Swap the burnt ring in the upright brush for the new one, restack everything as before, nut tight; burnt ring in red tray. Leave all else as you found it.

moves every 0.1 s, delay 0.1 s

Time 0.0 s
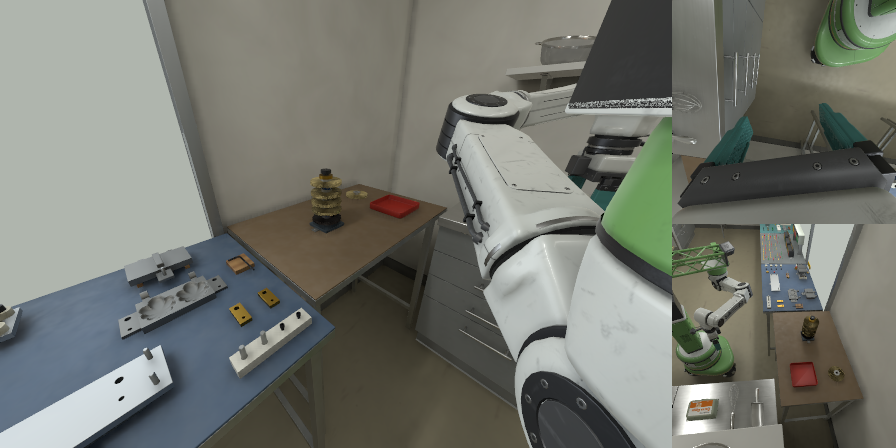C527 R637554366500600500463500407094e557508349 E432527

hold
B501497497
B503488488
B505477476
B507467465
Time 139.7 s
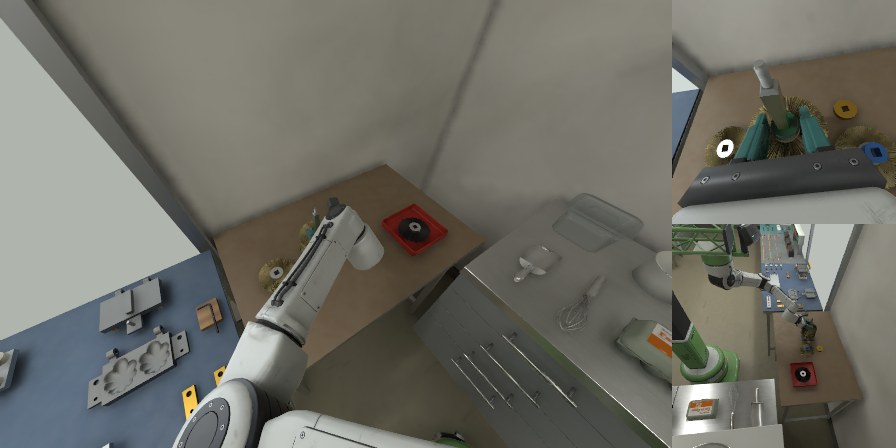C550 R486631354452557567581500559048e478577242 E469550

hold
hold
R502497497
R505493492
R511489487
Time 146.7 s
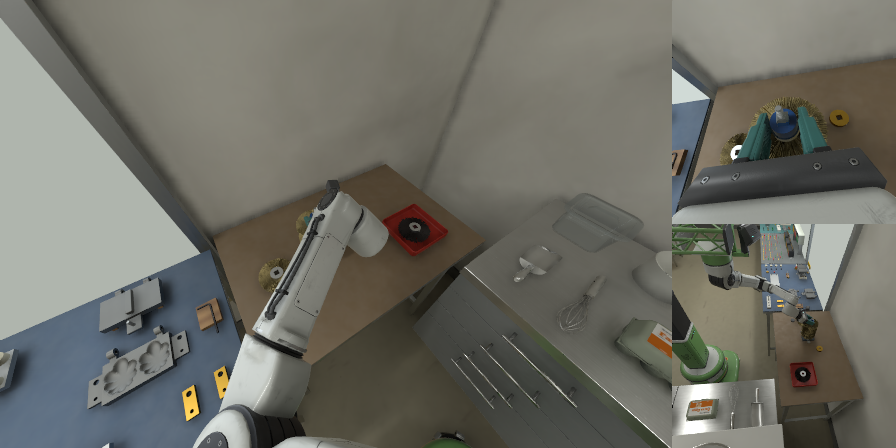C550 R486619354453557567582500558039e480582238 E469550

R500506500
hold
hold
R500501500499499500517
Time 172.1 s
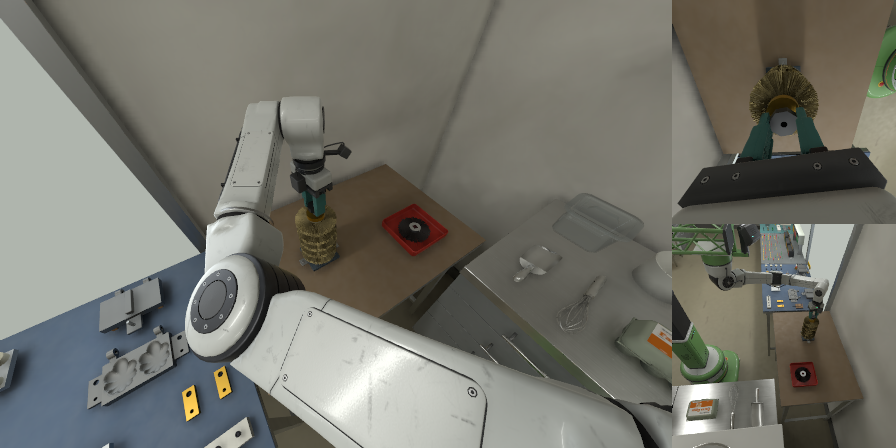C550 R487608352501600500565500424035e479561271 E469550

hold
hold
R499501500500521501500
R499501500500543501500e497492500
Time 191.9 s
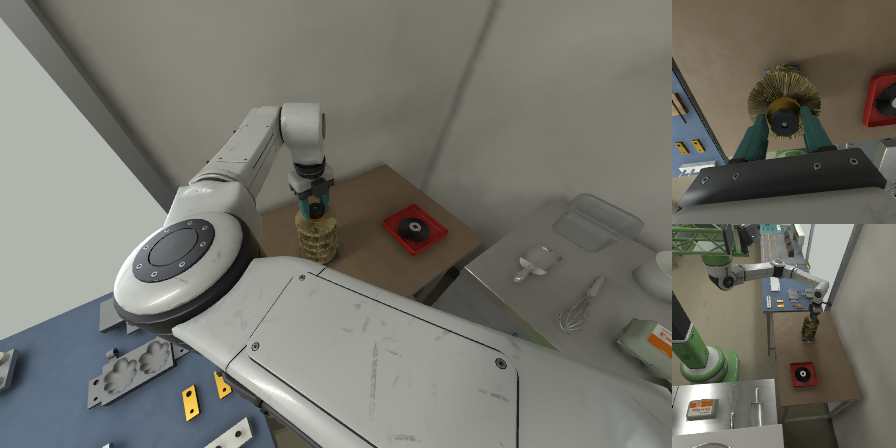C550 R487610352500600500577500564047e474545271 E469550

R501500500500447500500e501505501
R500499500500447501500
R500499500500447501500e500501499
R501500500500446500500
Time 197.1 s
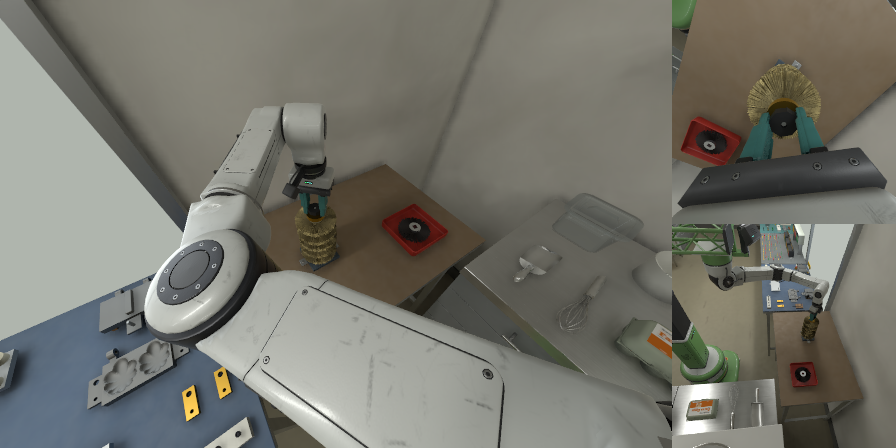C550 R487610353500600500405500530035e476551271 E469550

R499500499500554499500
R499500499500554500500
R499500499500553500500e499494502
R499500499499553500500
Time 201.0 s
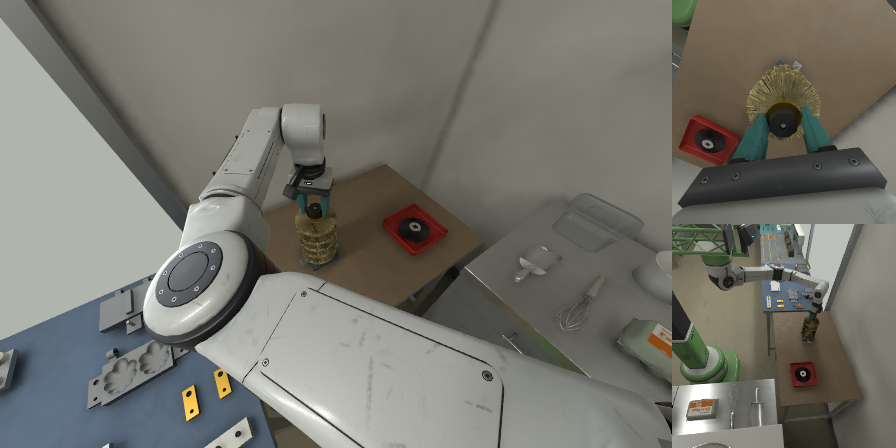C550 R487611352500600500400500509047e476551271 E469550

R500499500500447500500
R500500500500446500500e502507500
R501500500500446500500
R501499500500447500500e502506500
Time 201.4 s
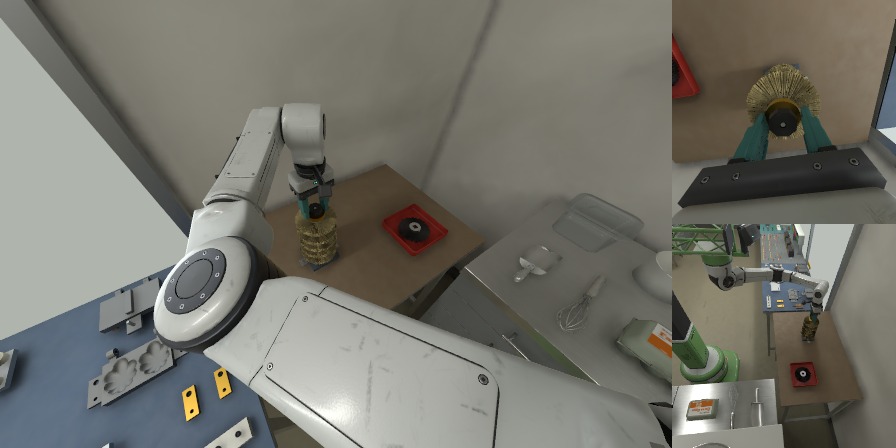C550 R487610353500600500423500436047e476553271 E469550

R500500500500447500500
R500499500500447500500e502506500
R500500499500447500500
R501500500500447500500
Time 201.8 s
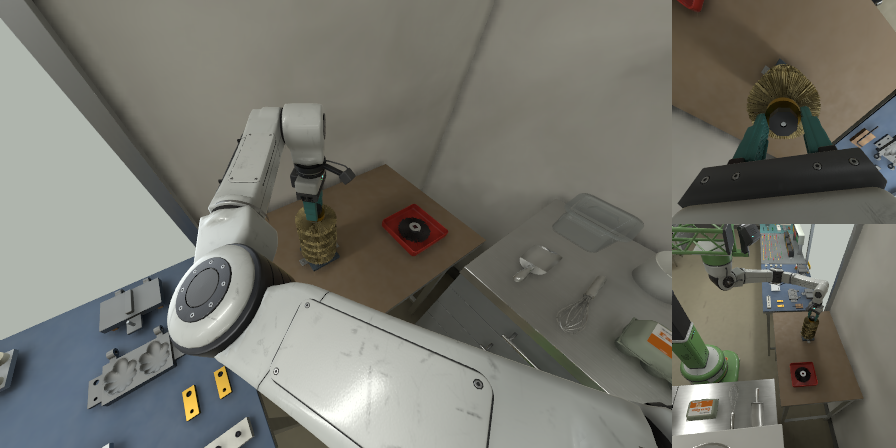C550 R487610353500600500491500400047e477556271 E469550

R501500500500447500500e503507501
R500499500500447500500
R500500500500446500500
R500500500500446500500e503507501
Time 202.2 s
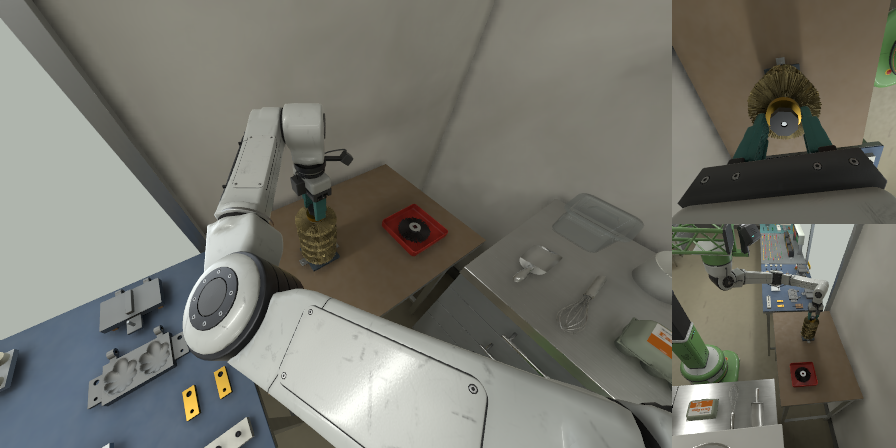C550 R487611353500600500564500423047e478560271 E469550

R500500500500459500500
R500499499500480500500
R500500499500494500500
R500499500
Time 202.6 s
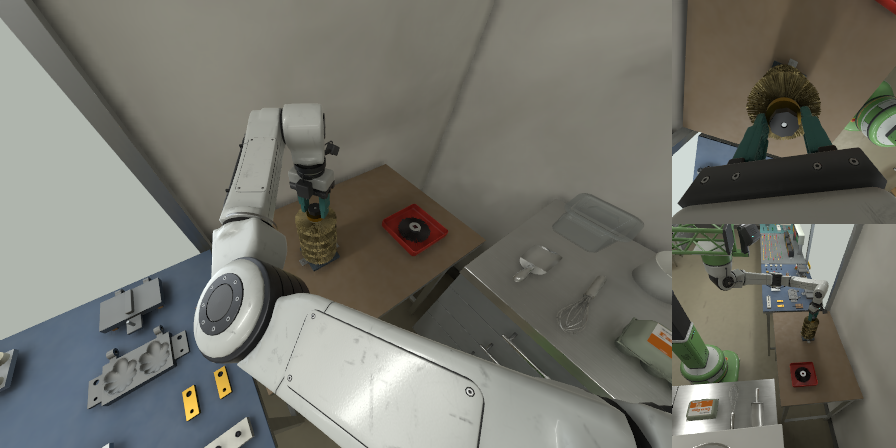C550 R487611352500600500592500461047e480562271 E469550

R500499500500500500460
R500499500500501500460
R500500500500501500460
hold
R500500500500500500461
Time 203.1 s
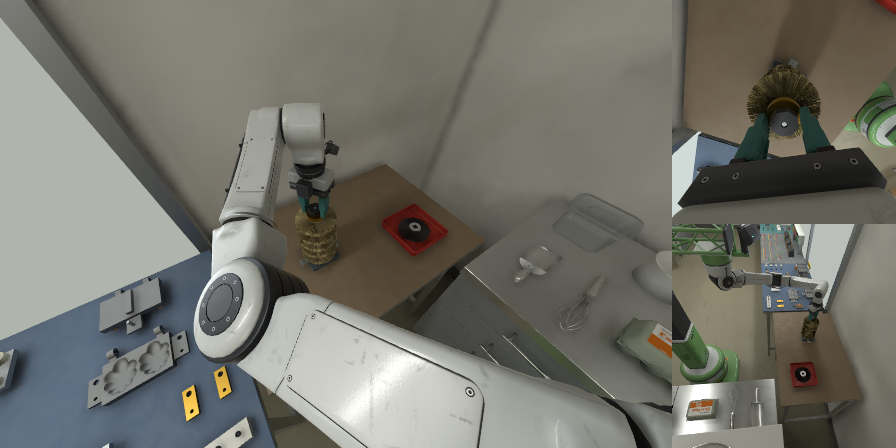C550 R487610353500600500592500461040e480562271 E469550

hold
R500500500500512500500
R500500500500533500500
R500500500500548500500e496491499
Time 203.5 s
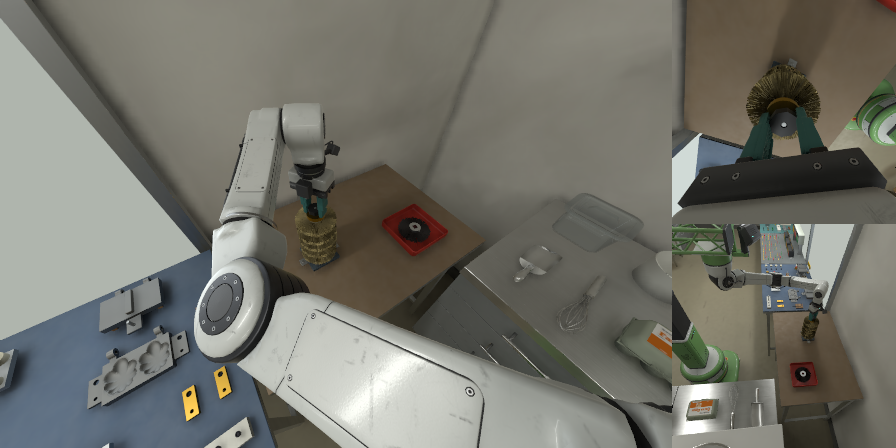C550 R487611352500600500589499455035e480562271 E469550

R500500500500553500500
R500500500500554500500
R500500500500554500500e496490499
R500500500500554500500
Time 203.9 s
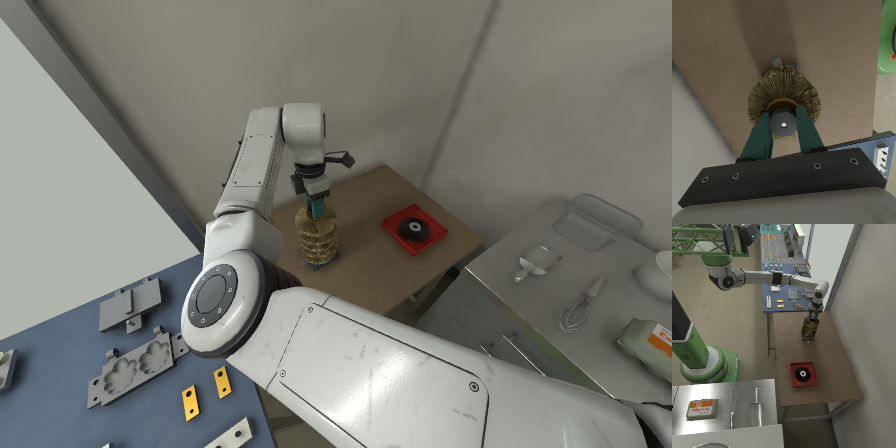C550 R487610353500600499536499407035e478559271 E469550

R500500500500555500500
R500500500500555500500e497491499
R500500500500554499500
R500500499500554499500
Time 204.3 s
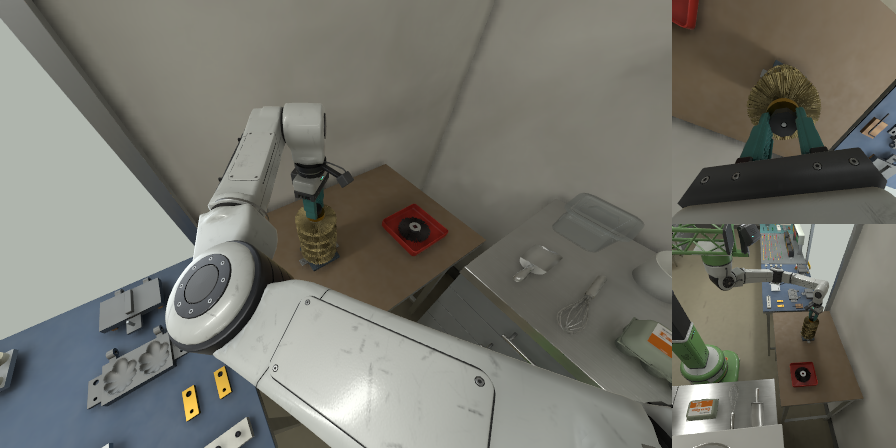C550 R487610353500600499458499409035e477555271 E469550

R500500499500554499500e498494499
R500500499500555499500
R500500499500555499500
R500500499500554499500e498493500
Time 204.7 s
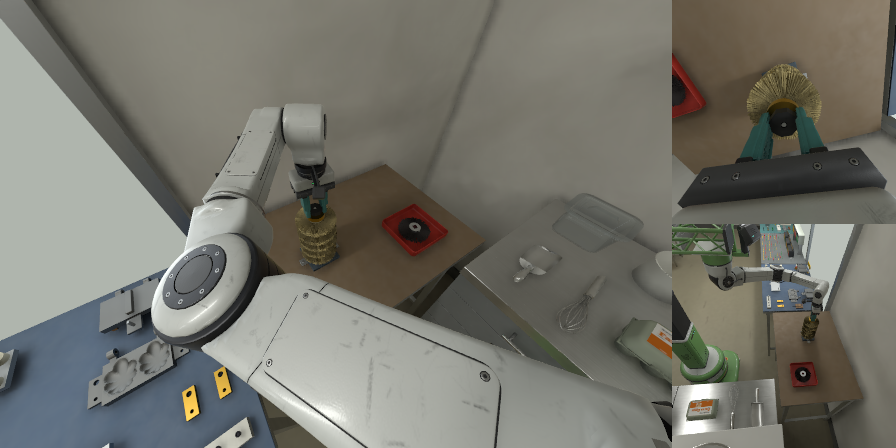C550 R487611353500600500406500467035e476552271 E469550

R500500499500554499500
R500500499500554499500
R499500499500555499500e498493500
R499500499500555499500
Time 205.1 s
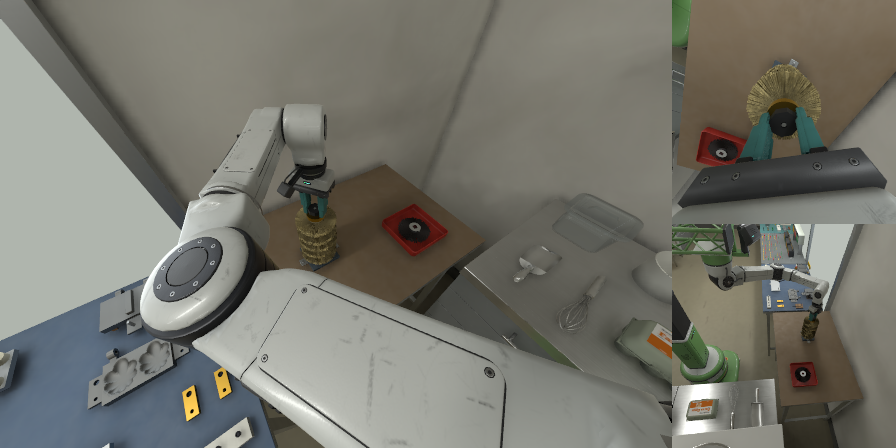C550 R487611353500600500410500544035e475550271 E469550

R499500499499555500500
R499500499499555500500
R499500499500555500500e499495501
R499500499500543500500
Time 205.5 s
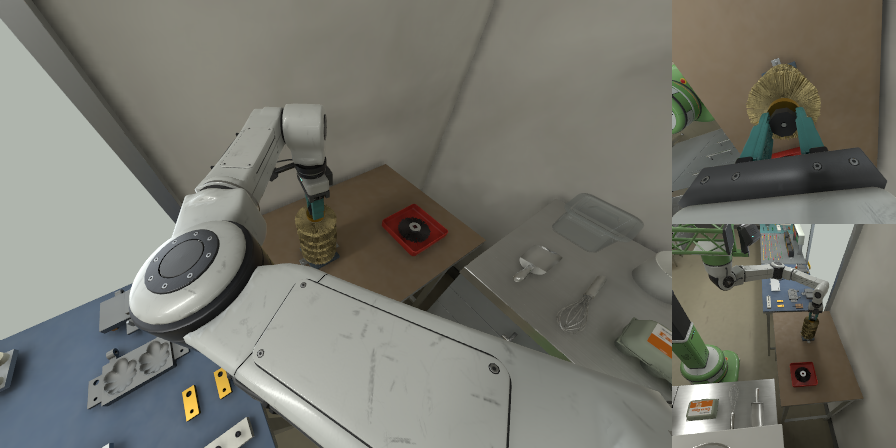C550 R487611353500600500469500595035e475548271 E469550

R499500499499522500500
hold
hold
R499500500500502500516
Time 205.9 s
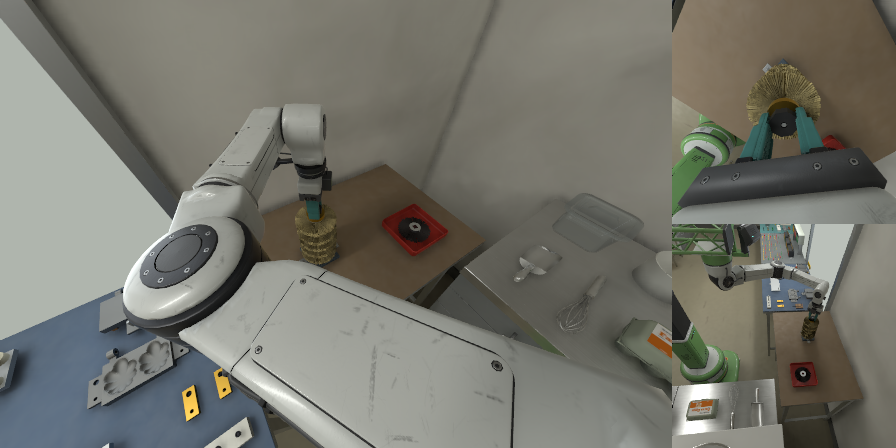C550 R487611353500600500506500600035e475547271 E469550

hold
hold
hold
hold
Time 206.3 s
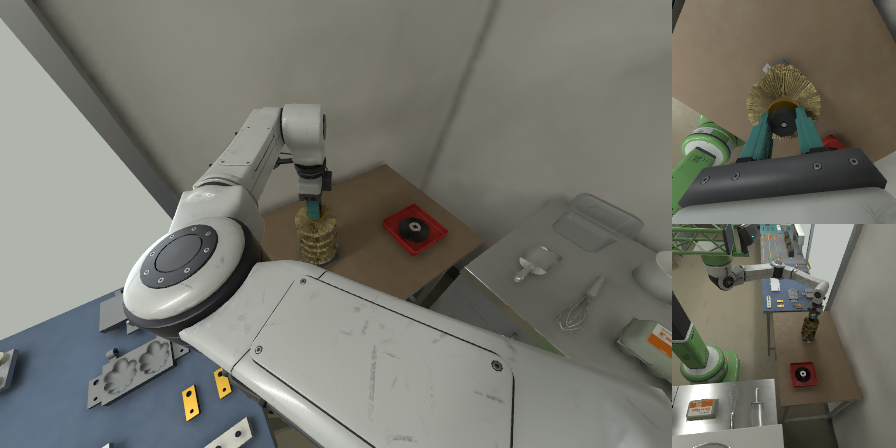C550 R487611353500600500507500600035e475547271 E469550

hold
R501498499
R500492499
R500484499
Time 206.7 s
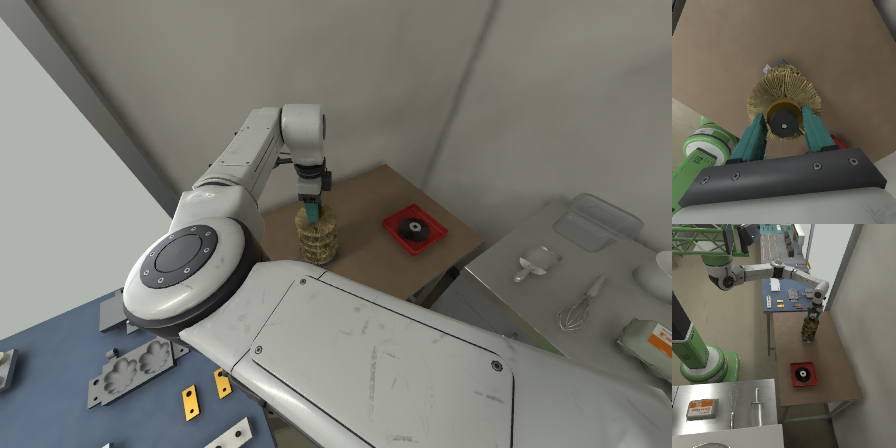C550 R487611352500600500508500600051e475547271 E469550

R502475498
R504468495
R508471485e493485490
R514479475e490488480
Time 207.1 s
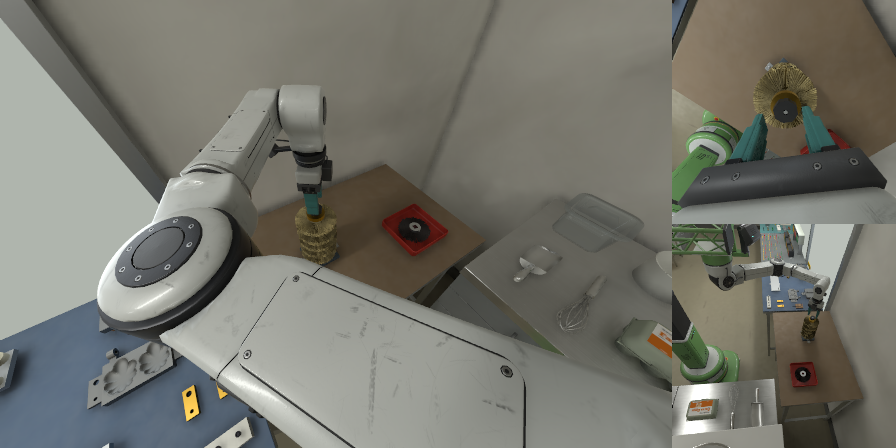C550 R488601351500600500508500600051e473542270 E469550

R520487465e489493474
R524491460
R525492458
R523493461
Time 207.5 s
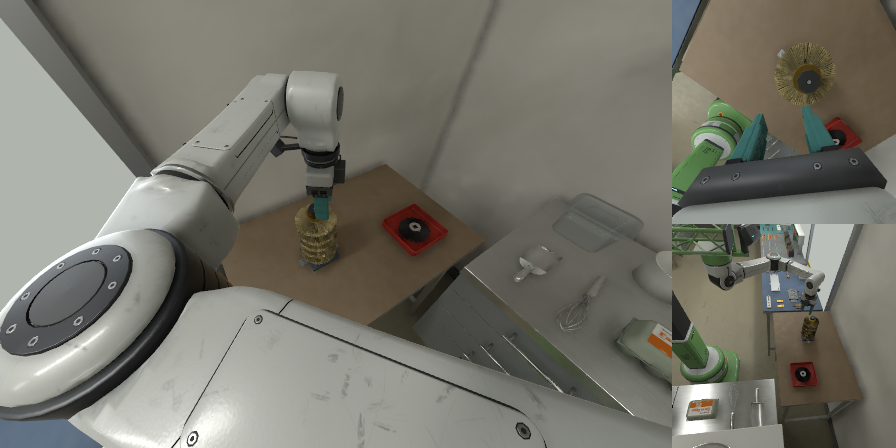C550 R495594338500600501508499600051e469539260 E469550

R517495470
R511497481
R506498491
hold
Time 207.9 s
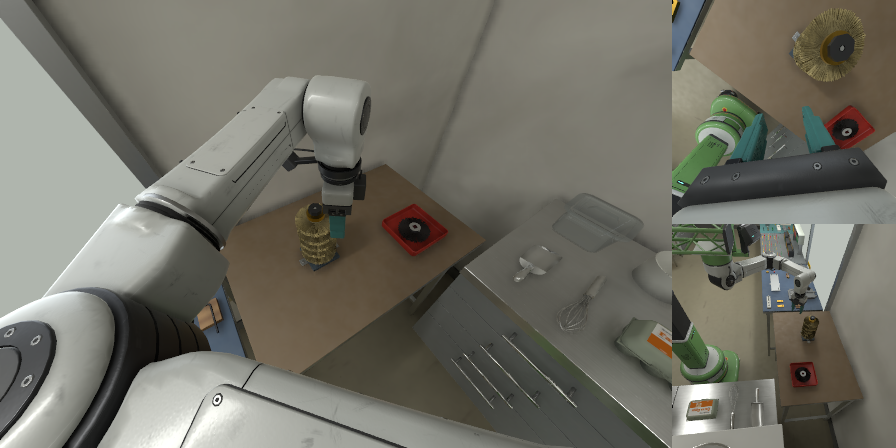C550 R503592325500600501508499600051e467540251 E469550

hold
hold
R500500500
hold
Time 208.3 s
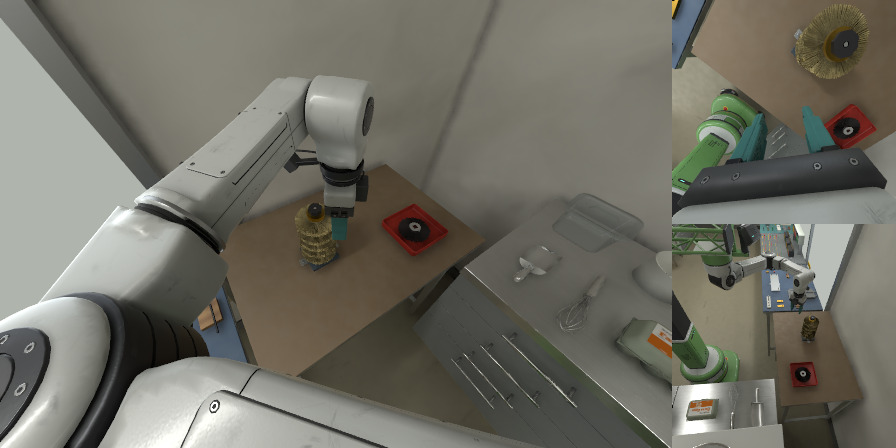C550 R503592324500600500508500600051e467540251 E469550

hold
hold
hold
hold
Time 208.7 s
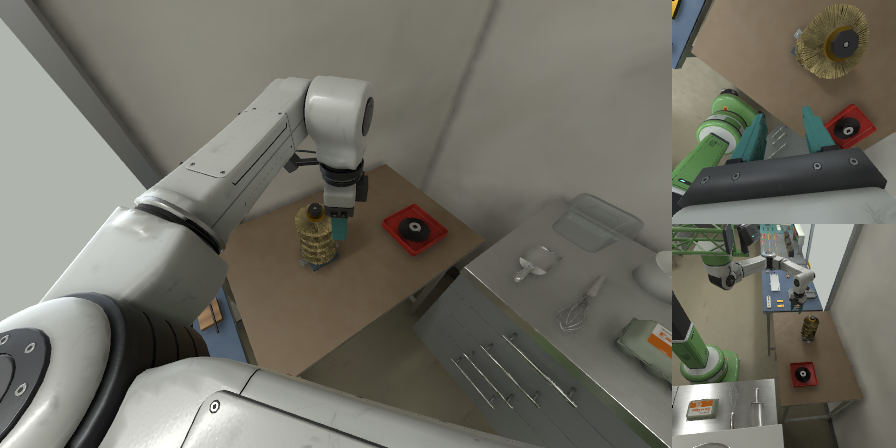C550 R503592324500600500508500600051e467540251 E469550

done
